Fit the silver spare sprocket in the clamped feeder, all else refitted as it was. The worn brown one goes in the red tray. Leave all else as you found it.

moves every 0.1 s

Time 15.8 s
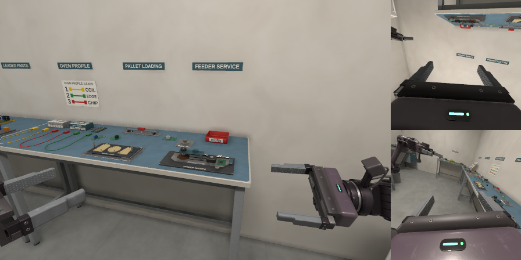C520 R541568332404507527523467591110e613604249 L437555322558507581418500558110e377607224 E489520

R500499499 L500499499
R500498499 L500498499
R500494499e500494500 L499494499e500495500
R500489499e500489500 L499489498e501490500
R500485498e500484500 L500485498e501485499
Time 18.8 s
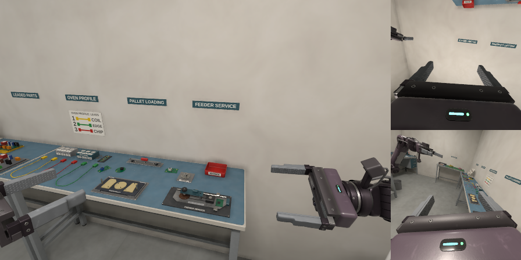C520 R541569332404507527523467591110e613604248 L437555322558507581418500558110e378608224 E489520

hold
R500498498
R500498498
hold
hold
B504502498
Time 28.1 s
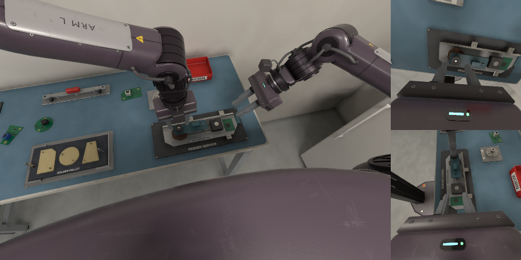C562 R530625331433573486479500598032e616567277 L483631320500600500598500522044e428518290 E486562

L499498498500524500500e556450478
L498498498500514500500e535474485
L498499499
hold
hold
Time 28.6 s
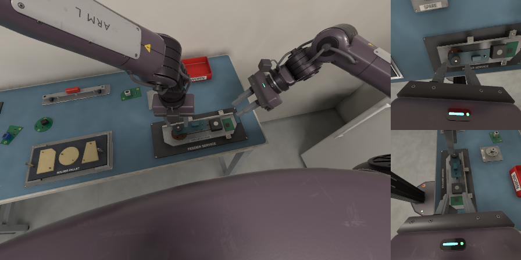C562 R529625331433573486479500598032e615567277 L482631321500600500600500499044e442505284 E486562

hold
hold
R501499497 L501498497
R500498497 L501498497
hold
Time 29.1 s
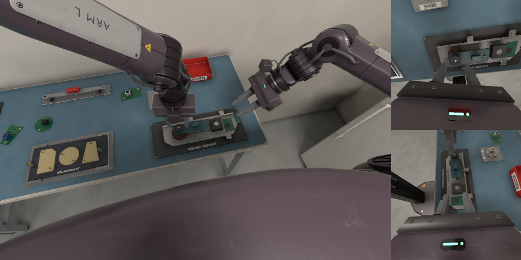C562 R529625330433573486479500598032e615566277 L482630320500600500600500499044e442504284 E486562

hold
hold
L499505499500500500496
R500499498 L500512499
L500517500
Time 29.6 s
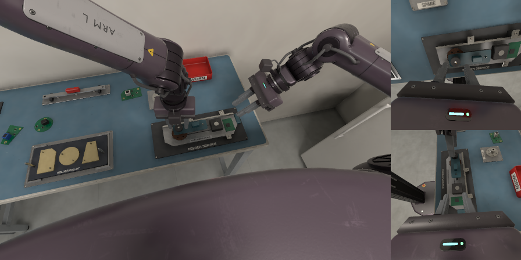C562 R529625330433573486479500598032e615566277 L483634320500600500600500499040e443506285 E486562

L499518501501500500500
L499513500
L499507499
L499503499
hold
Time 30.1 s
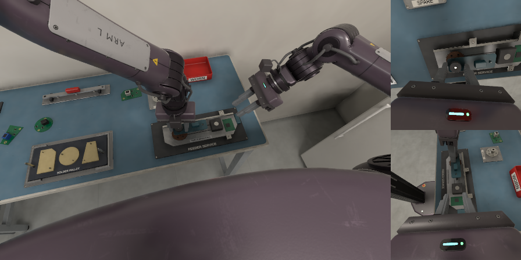C562 R529625330433573486479500598032e615566277 L482640321500600500600500499040e445511288 E486562

L500499499
L500499499500500500460
hold
hold
hold
hold
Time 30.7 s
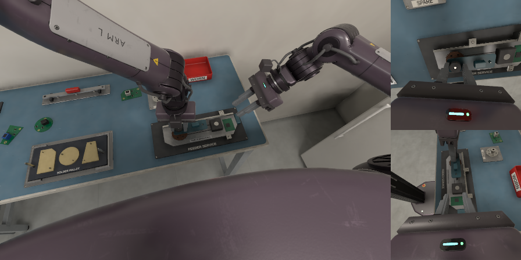C562 R529625330433573486479500598032e615566277 L482640321500600500600500499027e445511288 E486562

hold
L501499498500497500500
L501499498500478500500e486511507
L501499498500458499500
L500499498500449499500
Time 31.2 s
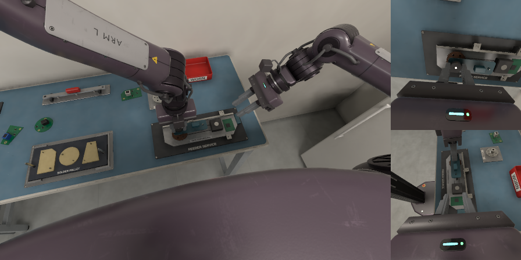C562 R530625330433573486479500598032e616566276 L482640321499600500598501521026e440514289 E486562

L500499498501447499500
L500499498501447499500
L500499498500448499500
L500499498500448499500
L500499498501448499500
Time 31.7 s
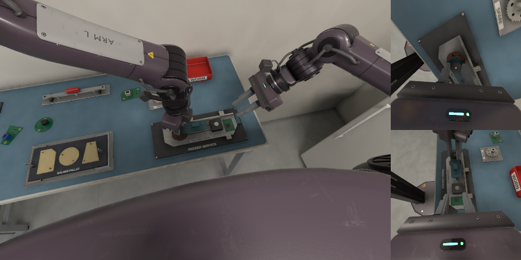C562 R530625330433573486479500598032e616566276 L483640321499600500535500594026e431523292 E486562

L500499497501448499500
L500499497501447499500
L500499497501448500500
L500499497500448500500
L500499496500448500500
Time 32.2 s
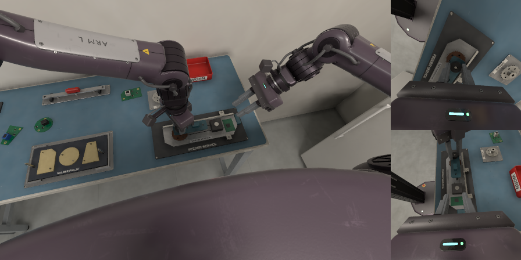C562 R530625330433573486479500598032e616566276 L483640321499600500440500580026e425532294 E486562

L500499496501448500500e493514501
L500499496501448500500e498509501
L500499496500448500500e497510501
L501499496500448500500e495514501
L501499496500447500500e496516501
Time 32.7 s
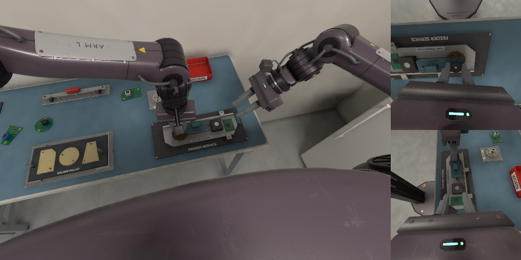C562 R530625330433573486479500598032e616566276 L482640321499600500402500483026e421539294 E486562

L501499496500447499500e496513500
L501499496500448499500e498506500
R500499498 L502499496500449499500e501500500
L502499496500448499500e501501500
L502499496500448499500e503501501
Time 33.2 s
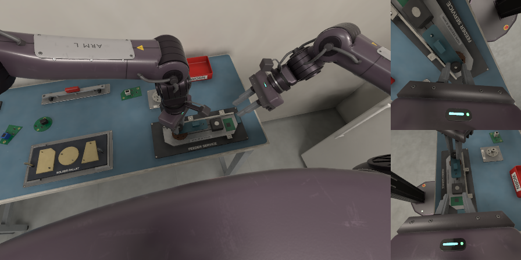C562 R530624330433573486479500598032e616566276 L482638321499600500453500412026e420540294 E486562

L502499496500448499500e502501501
L502499497501448499500e501500500
L502499497501448499500e501503500
L502499497501448500500e503502501
L502499497501448500500e503502501
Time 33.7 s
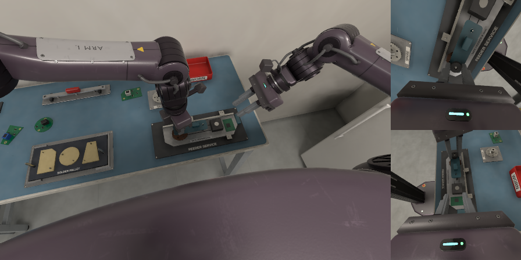C562 R530625330433573486479500598032e616566276 L482640321499600500557500418026e420542294 E486562

L502499498501448499500e501499500
L502499498501448499500
L502499498501448500500e497510500
Re498502503 L501499498501452500511
L501499498501470500500
